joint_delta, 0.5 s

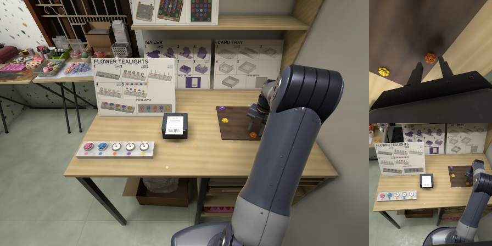R joints 28 43 72 0 64 18, 518 -245 50, 0 -1 -100, -72 -69 0, 42. Torso joints 424. Base. Head -6 45. Camera 22 144 632, 70 -7 -71, -10 -99 0

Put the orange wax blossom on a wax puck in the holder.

R498498502500499502500 B500500500
